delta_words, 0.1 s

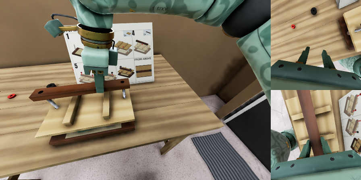R -109 190 210, -20 98 -5, -19 1 98, 33. L -452 173 120, -9 94 32, 91 21 -36, 43. Base. Head -12 46. Camera 352, 0 72 70, 100 0 0

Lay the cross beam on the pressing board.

R right 1 down 4 away 1 tipaway 0 close 33 L right 0 B500500500
